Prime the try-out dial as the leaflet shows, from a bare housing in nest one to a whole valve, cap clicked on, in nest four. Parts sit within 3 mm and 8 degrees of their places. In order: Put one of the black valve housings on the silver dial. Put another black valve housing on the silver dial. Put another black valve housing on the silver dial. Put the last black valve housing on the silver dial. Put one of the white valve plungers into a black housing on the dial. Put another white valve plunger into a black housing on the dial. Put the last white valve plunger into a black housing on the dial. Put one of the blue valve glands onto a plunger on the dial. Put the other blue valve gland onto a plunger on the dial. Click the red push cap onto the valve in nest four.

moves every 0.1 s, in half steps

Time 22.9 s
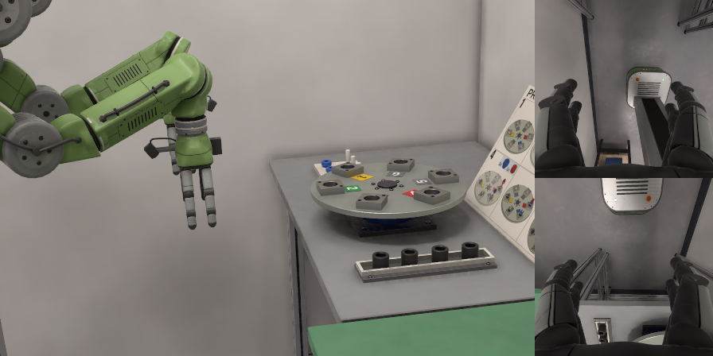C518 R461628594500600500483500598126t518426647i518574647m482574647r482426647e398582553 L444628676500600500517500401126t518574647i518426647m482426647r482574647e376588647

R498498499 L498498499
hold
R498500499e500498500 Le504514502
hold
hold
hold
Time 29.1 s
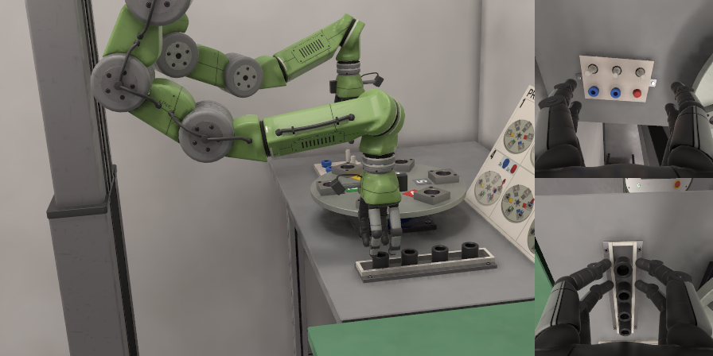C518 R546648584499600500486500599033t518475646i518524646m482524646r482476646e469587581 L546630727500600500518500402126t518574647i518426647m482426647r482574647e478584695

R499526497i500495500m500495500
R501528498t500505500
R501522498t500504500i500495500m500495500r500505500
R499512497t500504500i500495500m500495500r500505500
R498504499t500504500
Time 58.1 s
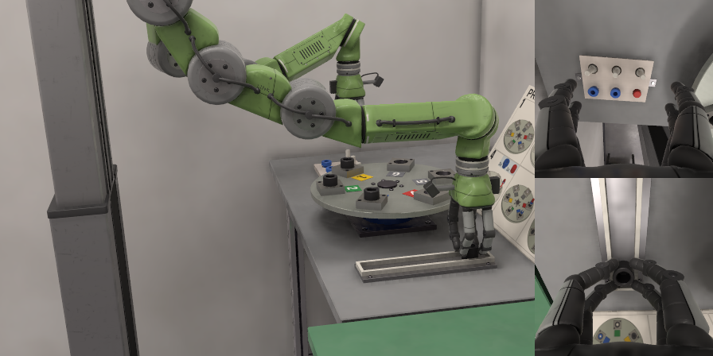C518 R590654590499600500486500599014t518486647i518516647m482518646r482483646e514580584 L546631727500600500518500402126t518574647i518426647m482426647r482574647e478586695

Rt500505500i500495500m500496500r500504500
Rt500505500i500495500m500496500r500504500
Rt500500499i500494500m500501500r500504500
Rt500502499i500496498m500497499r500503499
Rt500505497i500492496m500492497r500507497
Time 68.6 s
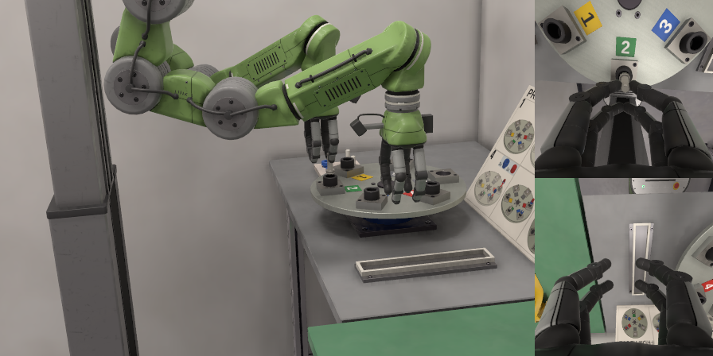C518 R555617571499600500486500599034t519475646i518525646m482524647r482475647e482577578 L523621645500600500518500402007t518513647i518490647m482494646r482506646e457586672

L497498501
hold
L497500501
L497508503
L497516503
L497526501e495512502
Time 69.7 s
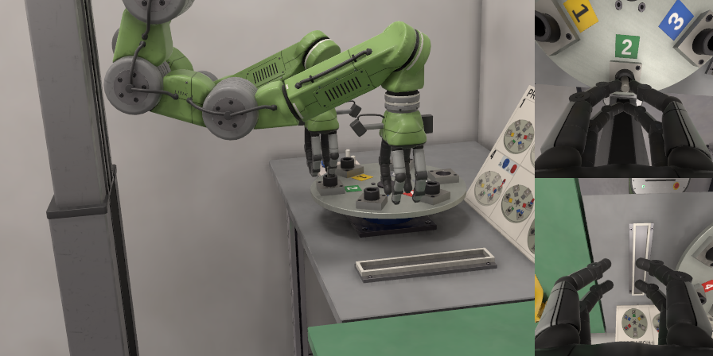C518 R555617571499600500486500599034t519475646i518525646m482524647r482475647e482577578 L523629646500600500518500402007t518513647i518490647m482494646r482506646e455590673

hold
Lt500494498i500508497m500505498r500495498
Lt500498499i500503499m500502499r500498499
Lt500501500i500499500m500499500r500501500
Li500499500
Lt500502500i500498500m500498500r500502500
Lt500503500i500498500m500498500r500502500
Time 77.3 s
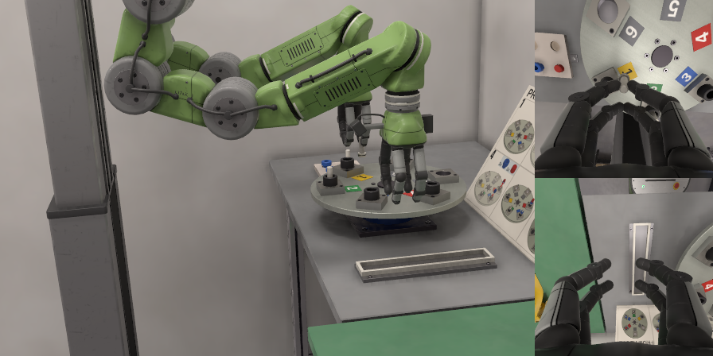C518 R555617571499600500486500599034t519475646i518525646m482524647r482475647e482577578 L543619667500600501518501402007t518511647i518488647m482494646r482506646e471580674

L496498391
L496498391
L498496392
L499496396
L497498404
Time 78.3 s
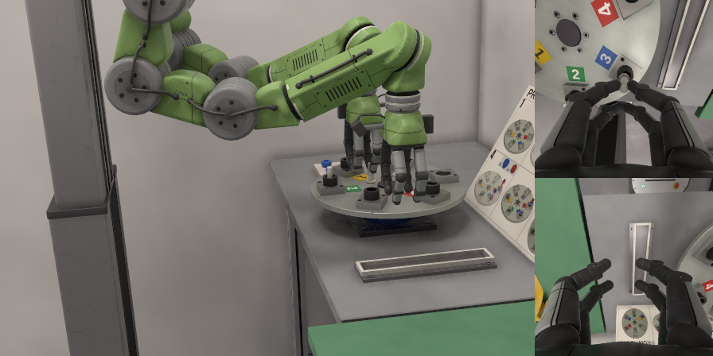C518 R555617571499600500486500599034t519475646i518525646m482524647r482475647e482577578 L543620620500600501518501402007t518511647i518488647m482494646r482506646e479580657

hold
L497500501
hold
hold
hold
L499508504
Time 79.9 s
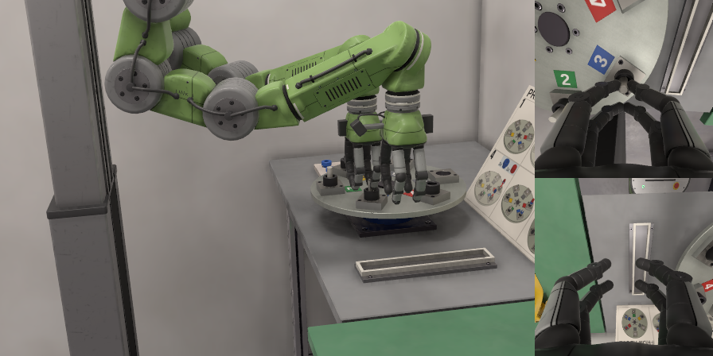C518 R555617571500600500486500599034t519475646i518525646m482524647r482475647e482577578 L543629620500600500518500402007t518511647i518488647m482494646r482506646e478582658

L497500501t500494498i500508497m500505498r500495498
Lt500498499i500503499m500502499r500498499
Lt500501500i500499500m500499500r500501500
Lt500501500i500499500m500499500r500501500
Lt500502500i500498500m500498500r500502500
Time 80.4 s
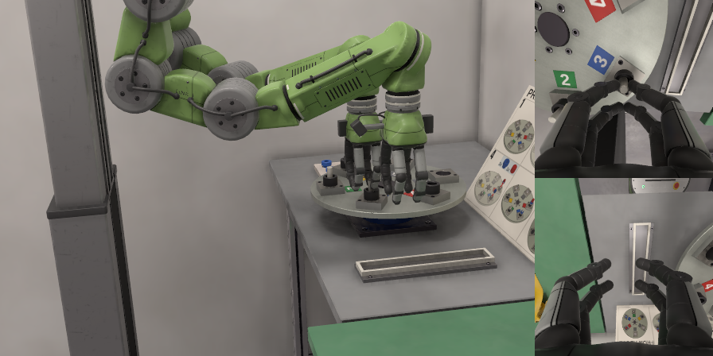C518 R555617571499600500486500599034t519475646i518525646m482524647r482475647e482577578 L543629620500600500518500402009t518513647i518487648m482493646r482507646e478583658

Lt500502500i500498500m500498500r500502500
Lt500506500i500495500m500493500r500507500
Lt500509499i500491499m500488500r500512500
Lt500507499i500493499m500489500
Lm500492501r500508501
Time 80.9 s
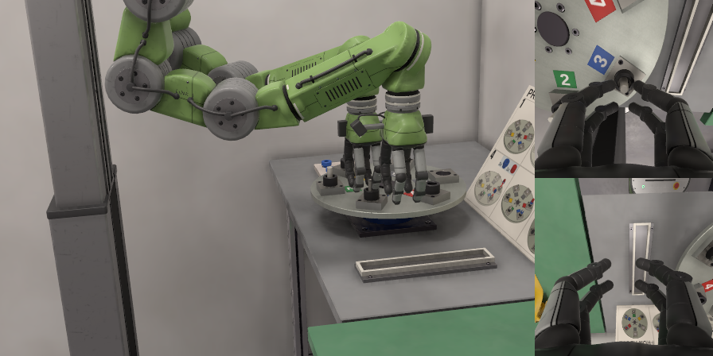C518 R555617571499600500486500599034t519475646i518525646m482524647r482475647e482577578 L543629620500600500518500402025t518521647i518480647m482483646r482517646e478583658

Li500499500
hold
Lm500499500r500501500
L497490501
L497482501
L499472502
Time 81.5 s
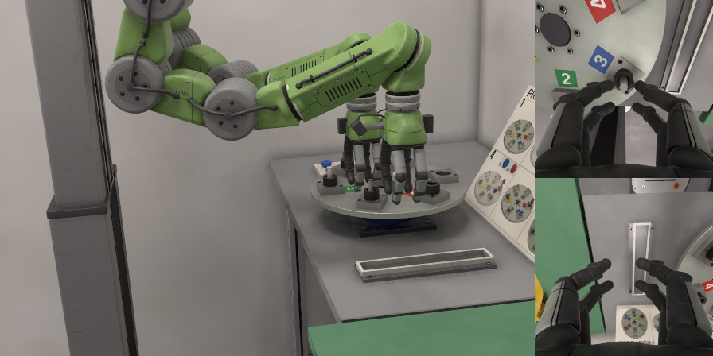C518 R555617571499600500486500599034t519475646i518525646m482524647r482475647e482577578 L543627620500600500518500402027t518522646i518478647m482479647r482521647e478582658

L497468507
L498470532
L498480559
L497492587
L495502604499498502500
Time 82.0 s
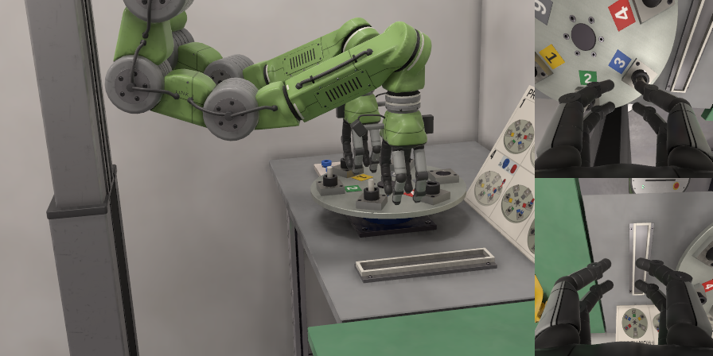C518 R555617571499600500486500599034t519475646i518525646m482524647r482475647e482577578 L543622628500600500518500402027t518522646i518479647m482479647r482521647e475580663

L495508610
L497508611502498501500
L497508611502496501500
L498508607
L498508607502498501500
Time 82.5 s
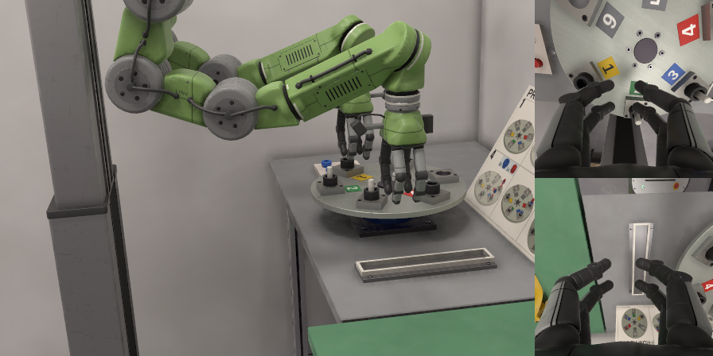C518 R555617571499600500486500599034t519475646i518525646m482524647r482475647e482577578 L543624660500600499521499402027t518522646i518479647m482479647r482521647e470581673

L497508609503498499500
L495508610503496499500
L496510608
L496512606502498501500
L497514609502498501500
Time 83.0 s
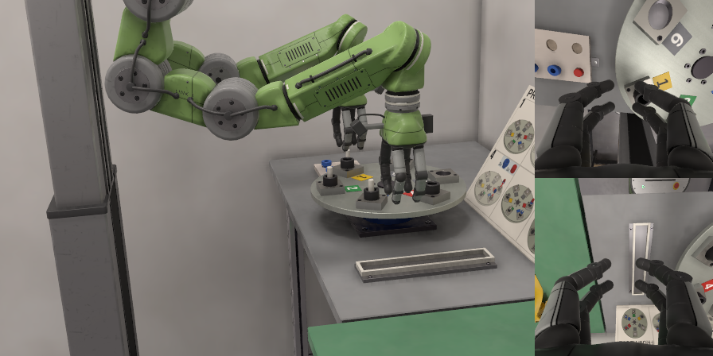C518 R555617572499600500486500599034t519475646i518525646m482524647r482475647e482577578 L542627689500600499523500403027t518522646i518479647m482479647r482521647e468581681

L497516609502496501500
L496520606
L497522604503496499500
L497524604
L496524606501498498500
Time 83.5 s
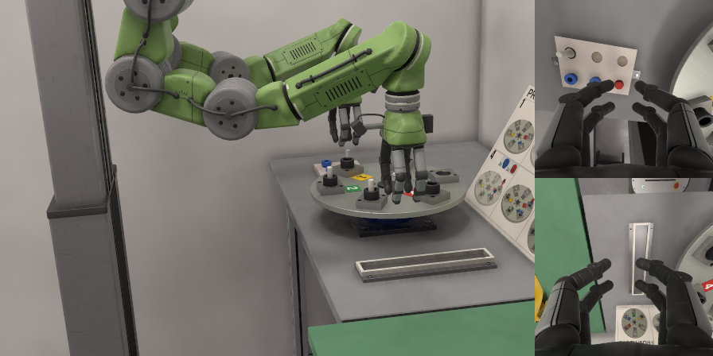C518 R555617572499600500486500599034t519475646i518525646m482524647r482475647e482577578 L542632717499600500526500403027t518522646i518479647m482479647r482521647e472582690

L497522604501498498500
L497522600503498499500
L498524592503498499500
L499528573
L500528549
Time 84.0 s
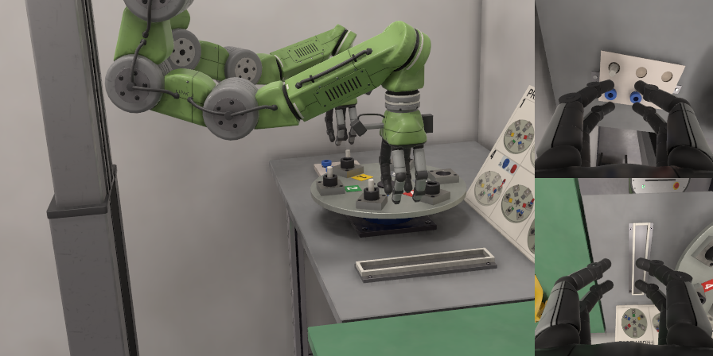C518 R555617572500600500486500599034t519475646i518525646m482524647r482475647e482577578 L542639742499600499527499404027t518522646i518479647m482479647r482521647e478581701

L498526527
L498520510
L498512499
L499504497
hold
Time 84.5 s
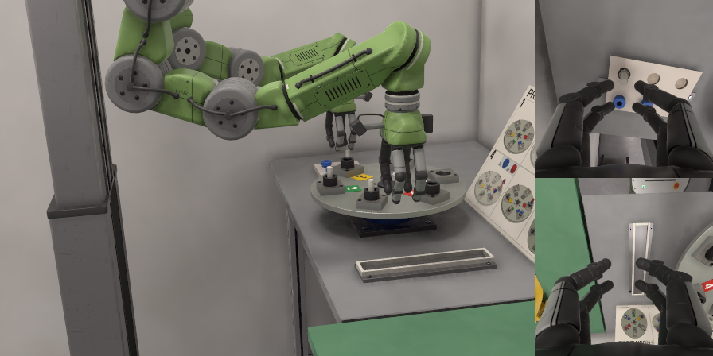C518 R555617572499600500486500599034t519475646i518525646m482524647r482475647e482577578 L542644746500600500527500404027t518522646i518479647m482479647r482521647e478582703

hold
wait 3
L497498497
hold
hold
hold
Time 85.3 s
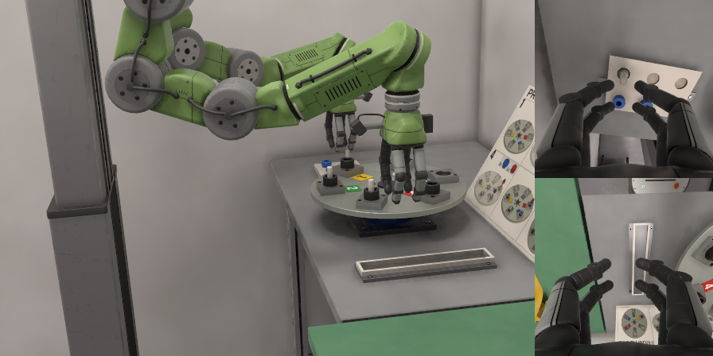C518 R555617572499600500486500599034t519475646i518525646m482524647r482475647e482577578 L542644746500600500527500404027t518522646i518479647m482479647r482521647e478582703

L498512499t500496500i500505500m500505500r500495500e502514501
L498524499e502516501
L498526499t500496500i500505500m500505500r500495500
L500516500t500496500i500506500m500505500r500495500
L498512499t500496500i500505500m500505500r500495500
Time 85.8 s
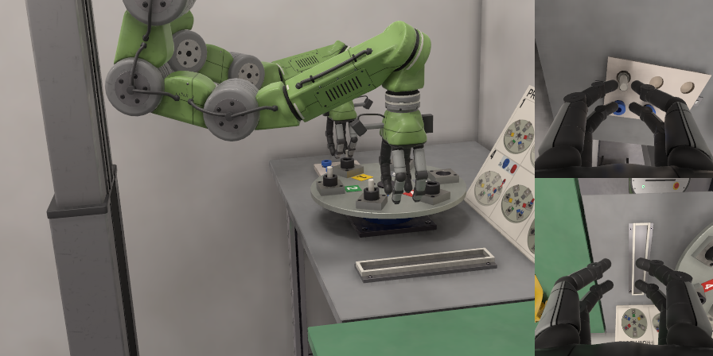C518 R555617572499600500486500599034t519475646i518525646m482524647r482475647e482577578 L542650746499600500527500404015t518516646i518485647m482485647r482515647e478584703

Lt500496500i500506500m500505500r500495500
Lt500496500i500506500m500505500r500495500
Lt500496500i500506500m500505500r500495500
Lt500501500i500501499m500505500r500495500
Lt500501500m500505500r500495500
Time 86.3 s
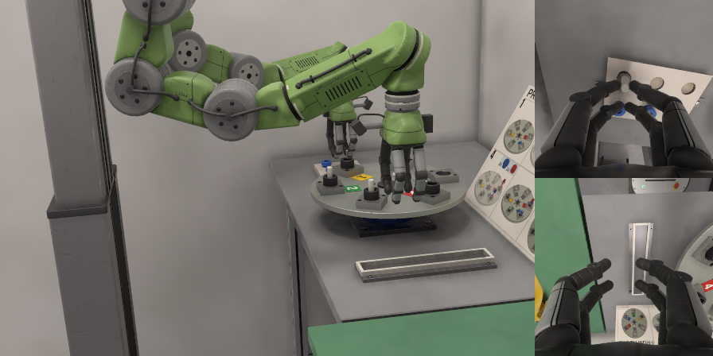C518 R555617572499600500486500599034t519475646i518525646m482524647r482475647e482577578 L542650746500600500527500404009t518514647i518489648m482491647r482509647e478584703

Lt500497499i500505498m500502499r500498499
Lt500492498i500510497m500506497r500494497
L499496497t500491497i500511496m500507496r500493496
L499486497i500511496
L497474497t500493497
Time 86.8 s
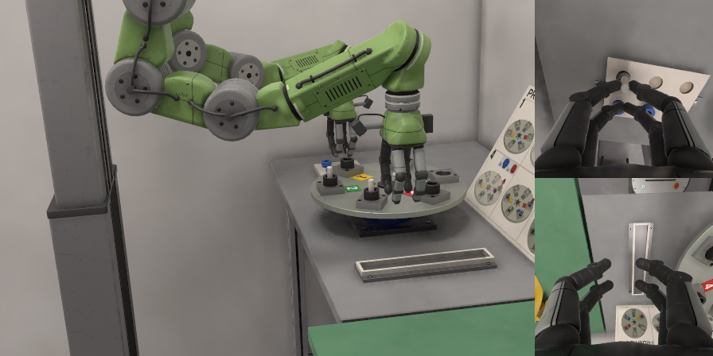C518 R555617572499600500486500599034t519475646i518525646m482524647r482475647e482577578 L542648745500600500527500404007t518513647i518490647m482494646r482506646e478584703

L501456486
L506446468
L516448439
L522458412
L526464398499502502500
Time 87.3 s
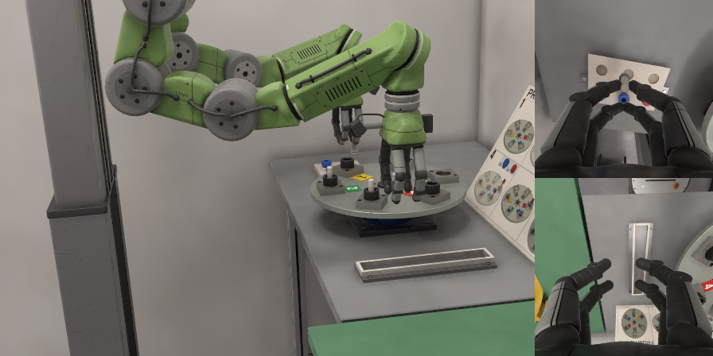C518 R555617572499600500486500599034t519475646i518525646m482524647r482475647e482577578 L545637734500600500527500404007t518513647i518490647m482494646r482506646e478582697

L526468396
L526470396500504500500
L526470396
L526468396498502499500
L526470396497502501500
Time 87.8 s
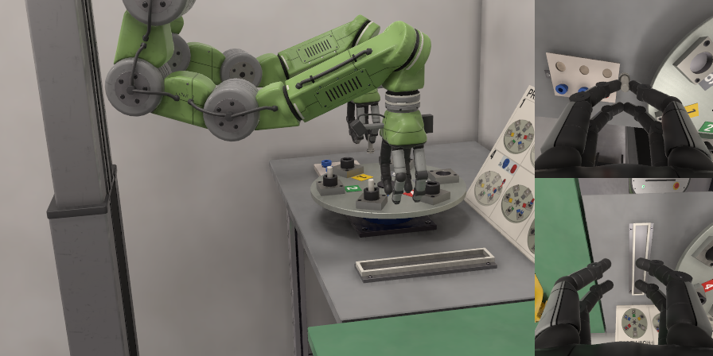C518 R555617572499600500486500599034t519475646i518525646m482524647r482475647e482577578 L553629706500600501525501403007t518513647i518490647m482494646r482506646e479580687

L526472396497504501500
L526474396
L527478395498504499500
L526484396
L526488396
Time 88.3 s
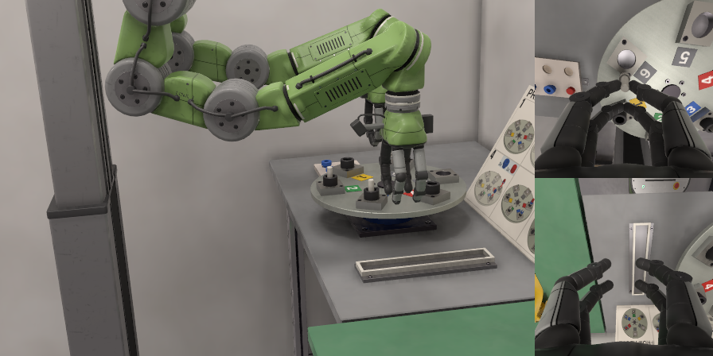C518 R555617572499600500486500599034t519475646i518525646m482524647r482475647e482577578 L561623676499600501522501402007t518513647i518490647m482494646r482506646e485577678

L526488396500502500500
L527488395498504499500
L527488395498504499500
L527490395499504497500
L526490396
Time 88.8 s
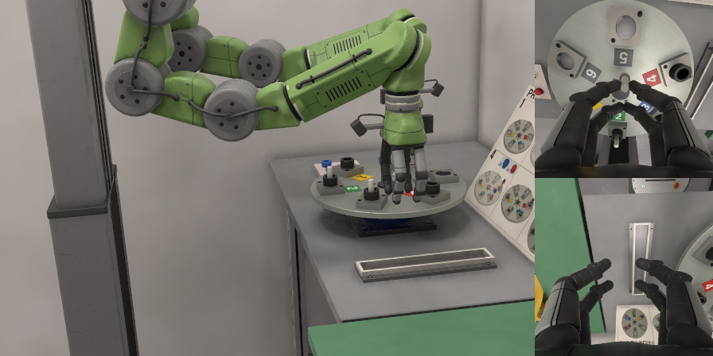C518 R555617571499600500486500599034t519475646i518525646m482524647r482475647e482577578 L568621650499600501519501402007t518513647i518490647m482494646r482506646e494573667

L525490400498502499500
L522490408498502499500
L518492423
L515498441
L509502462
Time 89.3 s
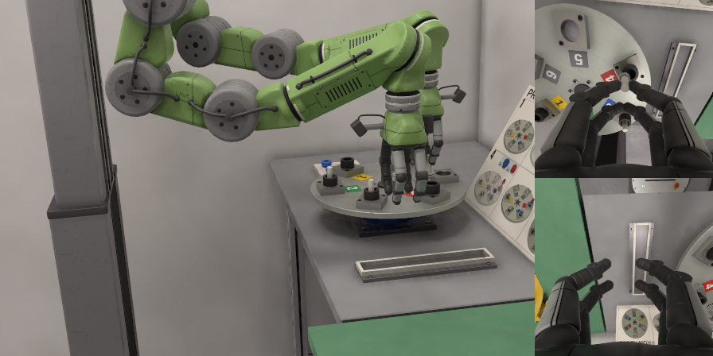C518 R556617571499600500486500599034t519475646i518525646m482524647r482475647e482577578 L574620626499600501518501402007t518513647i518490647m482494646r482506646e503566655

L504506480
L500506494
hold
hold
hold
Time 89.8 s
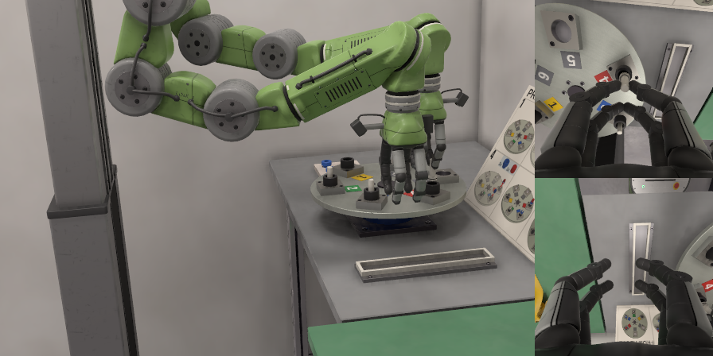C518 R555617571499600500486500599034t519475646i518525646m482524647r482475647e482577578 L575621624499600500518500402007t518513647i518490647m482494646r482506646e504566653

hold
L497500501
hold
L497508503
L496518505
L496526505
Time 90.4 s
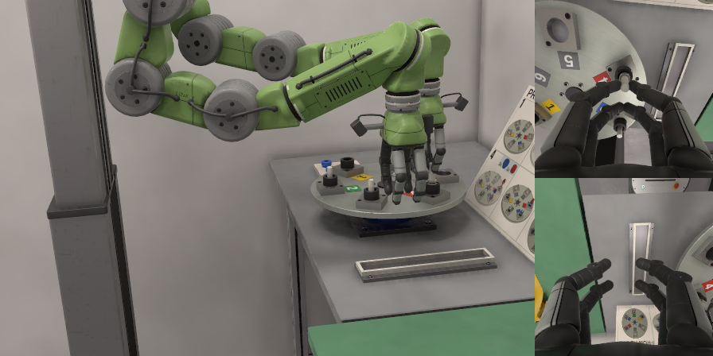C518 R555617571499600500486500599034t519475646i518525646m482524647r482475647e482577578 L575624624499600500518500402007t518513647i518490647m482494646r482506646e504567653

L497528503
L497526501
L497520501
L497510503
hold
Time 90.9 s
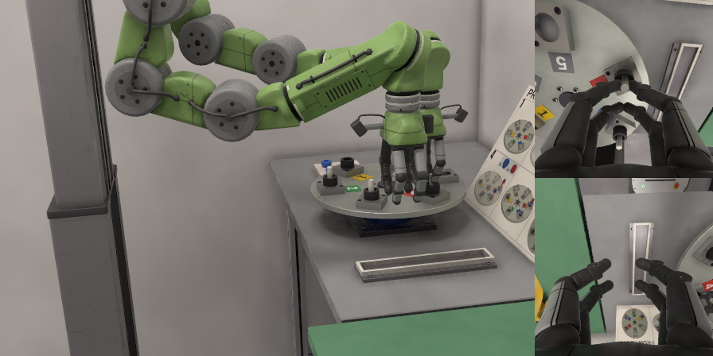C518 R555617571499600500486500599034t519475646i518525646m482524647r482475647e482577578 L575629624499600500518500402007t518513647i518489647m482494646r482506646e503569654

hold
hold
hold
L496500505
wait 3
Lt500496499i500505499m500503499r500497499
Lt500500501i500501500m500501500r500499500
Lt500501500i500499500m500499500r500501500
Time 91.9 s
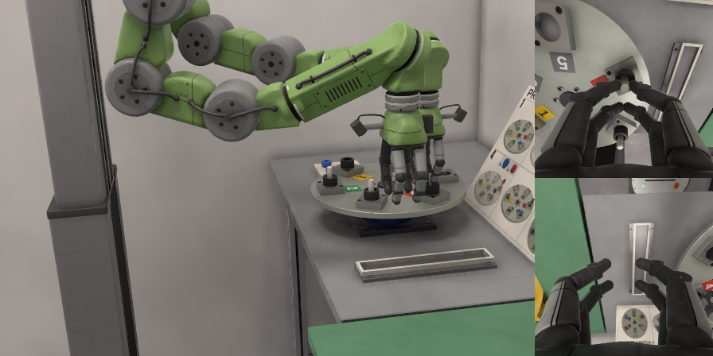C518 R555617571499600500486500599034t519475646i518525646m482524647r482475647e482577578 L574629625500600500518500402008t518513647i518489648m482493646r482507646e503570654

Lt500502500i500498500m500498500r500502500
Lt500502499i500498499m500498499r500502499
Lt500503500i500497500m500497500r500503500
Lt500507499i500491499m500489500r500511500
Lt500505500m500489501r500511501
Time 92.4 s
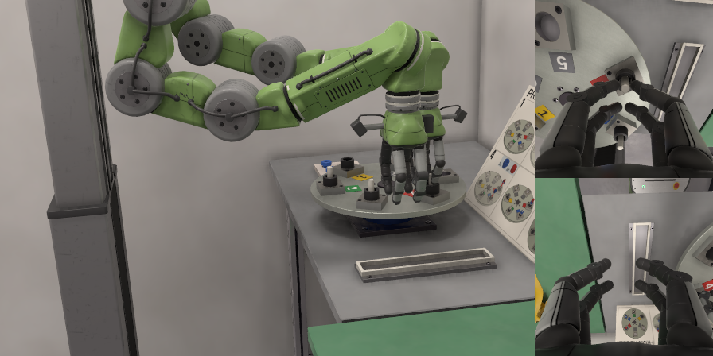C518 R556617571499600500486500599034t519475646i518525646m482524647r482475647e482577578 L574630625499600500518500402014t518517647i518486647m482491646r482509646e503570654

Lt500503500i500494500r500509501
Li500498500m500495501
L497494501r500502500
L497486501
L497476501r500501500
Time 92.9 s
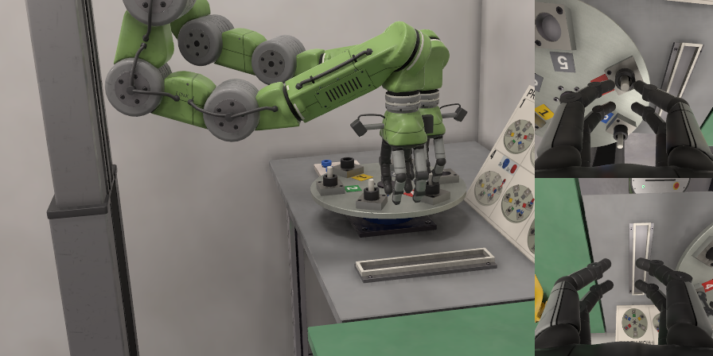C518 R555617571499600500486500599034t519475646i518525646m482524647r482475647e482577578 L574628625499600500518500402025t518521647i518480647m482480647r482520646e503569654

L497468503
L491468518
L482474545
L471486572
L461498592
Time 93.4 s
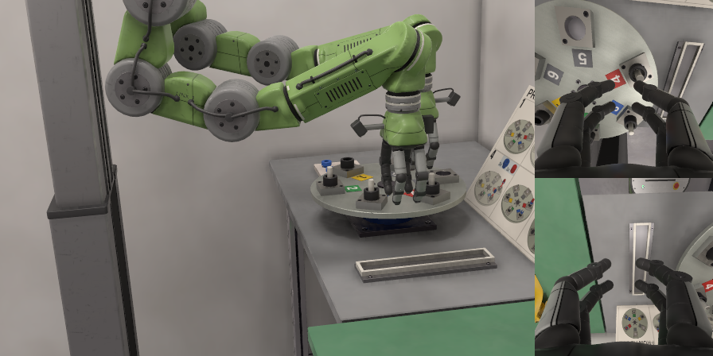C518 R556617571499600500486500599034t519475646i518525646m482524647r482475647e482577578 L571622633500600500518500402025t518521647i518480647m482480647r482520647e499571659

L457506601
L458508606
L458510604502498501500
L458510604
L458510604
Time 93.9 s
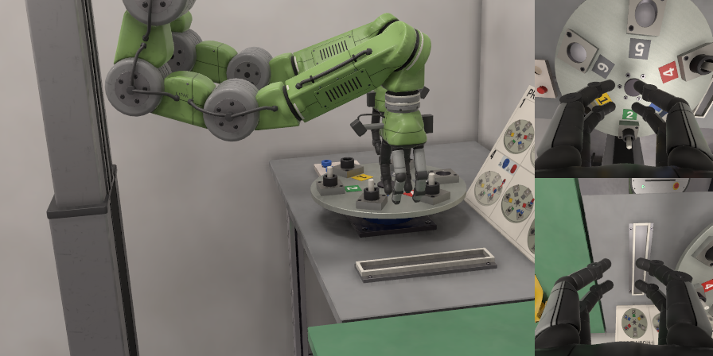C518 R555617572499600500486500599034t519475646i518525646m482524647r482475647e482577578 L561624660501600500519500402025t518521647i518480647m482480647r482520647e486578671

L458508604
L456510605501498503500
L456510605
L458514604
L459520602
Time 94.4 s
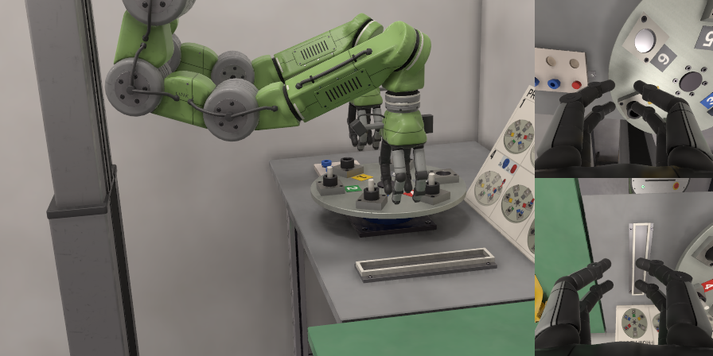C518 R555617572499600500486500599034t519475646i518525646m482524647r482475647e482577578 L550627687500600500520500402025t518521647i518480647m482480647r482520647e475581681

L460528600
L461536598
L459542596502498501500
L460544594
L463544593
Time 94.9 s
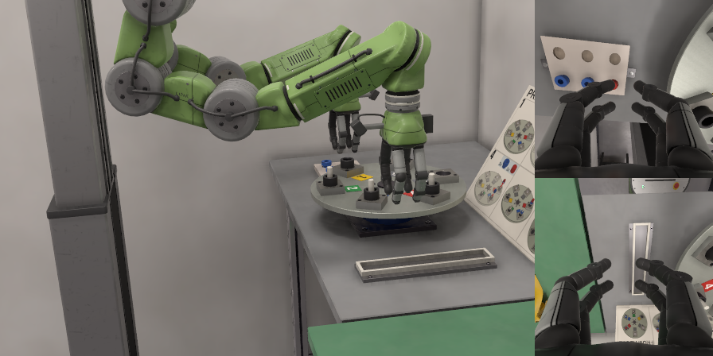C518 R555617572499600500486500599034t519475646i518525646m482524647r482475647e482577578 L540636713499600500521500402025t518521647i518480647m482480647r482520647e469585688

L465542587
L469540572
L477542553
L484538535
L491528516
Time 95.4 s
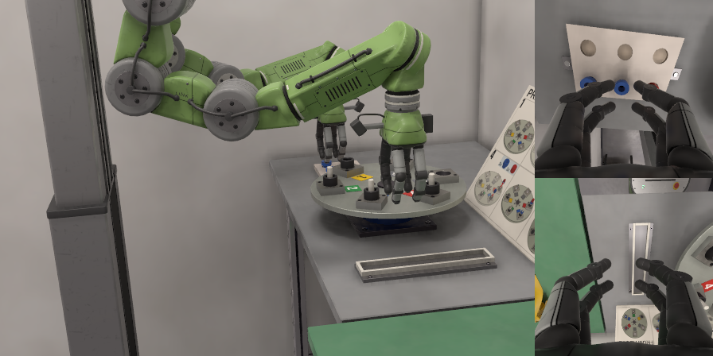C518 R555617572499600500486500599034t519475646i518525646m482524647r482475647e482577578 L534648730499600500521500402025t518521647i518480647m482480647r482520647e467588692

L496516505
L497508501
hold
hold
hold
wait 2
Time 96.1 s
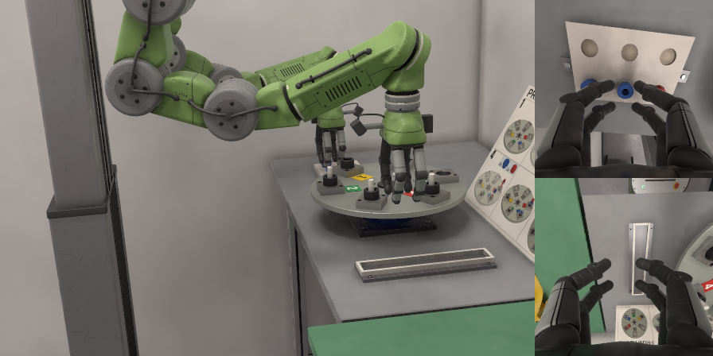C518 R555617572499600500486500599034t519475646i518525646m482524647r482475647e482577578 L534650731499600500521500402025t518521647i518480647m482480647r482520647e467589692

L500498496
hold
hold
hold
L498510499t500494500i500505500m500506500r500495500
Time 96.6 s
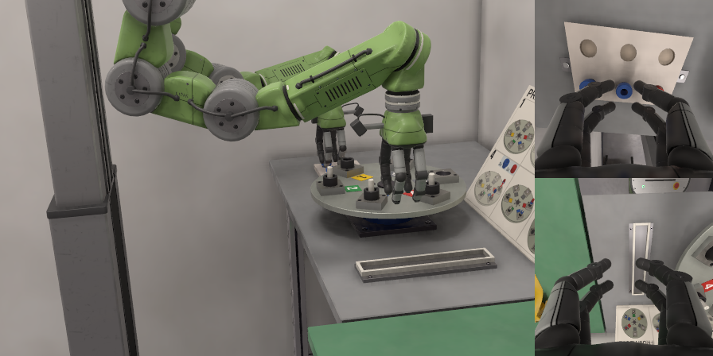C518 R555617572499600500486500599034t519475646i518525646m482524647r482475647e482577578 L534650730499600500521500402025t518521647i518480647m482480647r482520647e467589692

L496520499
L497522497t500494500i500505500r500495500
L499516497t500494500i500505500m500506500r500495500
L498508499t500494500i500505500m500506500r500495500
Lt500494500i500505500m500506500r500495500
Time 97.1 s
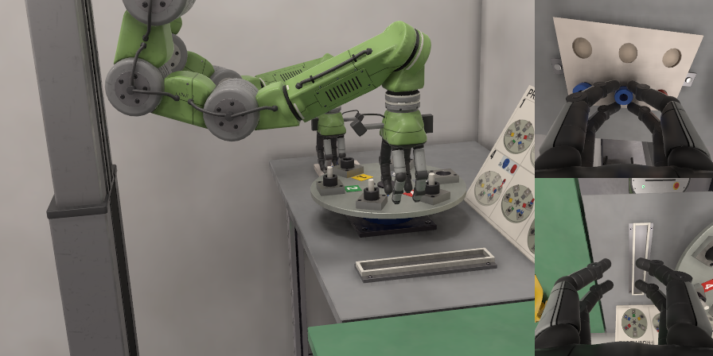C518 R555617572499600500486500599034t519475646i518525646m482524647r482475647e482577578 L534655730499600500521500402007t518511647i518487647m482489647r482513647e467590692

Lt500494500i500506500m500506500r500495500
Lt500494500i500506500m500506500r500495500
Li500506500m500506499r500495500
Li500506499r500494500
L498498499t500493497i500508497m500509496r500493497
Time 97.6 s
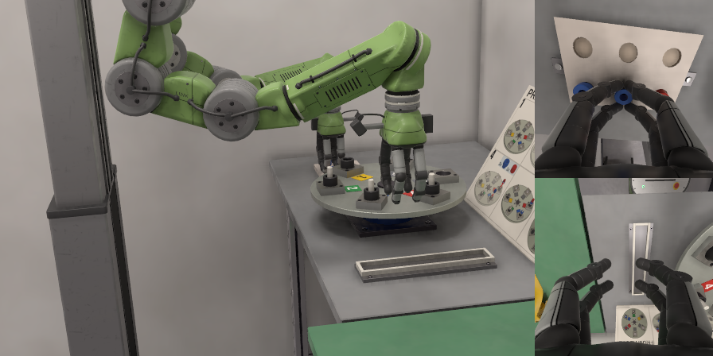C518 R555617572499600500486500599034t519475646i518525646m482524647r482475647e482577578 L534655730499600500521500402000t519507648i518491648m482492648r482508648e467590692

L498488499t500492496i500510495m500511495r500491496
L499474497t499493497i500509496m500510496r500492496
L501456487t499493497i500510496m500511496r500491496
L502444473
L504436446
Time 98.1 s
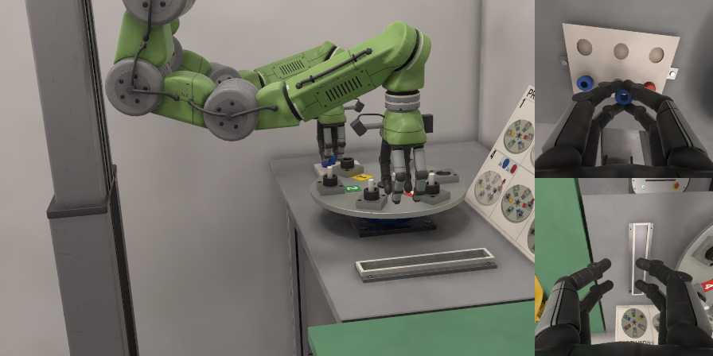C518 R555617572499600500486500599034t519475646i518525646m482524647r482475647e482577578 L534645726500600501521501402000t519505647i518492647m482495647r482507647e466588691

L508438421
L511444408
L511448403
L512450399
L512454399
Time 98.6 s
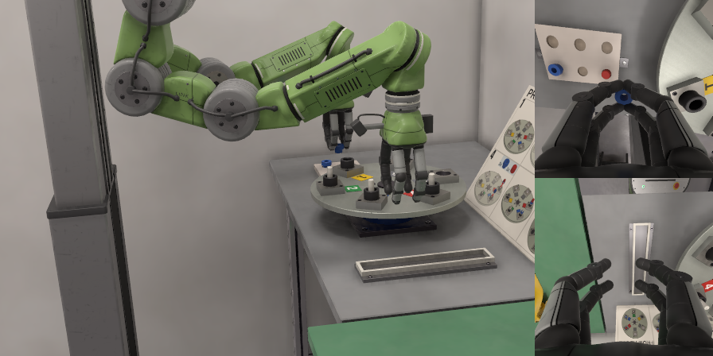C518 R555617572499600500486500599034t519475646i518525646m482524647r482475647e482577578 L537630702500600501521501402000t519505647i518492647m482495647r482507647e464584684

L513460398497502501500
L512468395
L513474393
L511478392
L511484392498502499500
